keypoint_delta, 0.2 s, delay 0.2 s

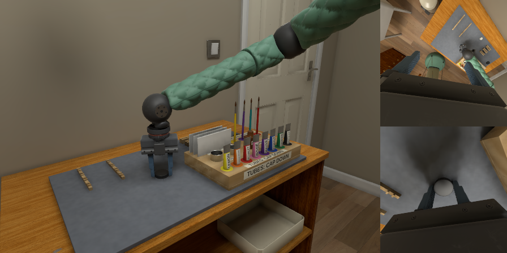R -103 376 698, -1 100 -1, 99 1 10, 45. L -305 -221 533, 0 100 0, 45 0 89, 110. Camera 403, -1 31 95, 100 3 0

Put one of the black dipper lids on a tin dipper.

R523449502510501503491500501 L500500500
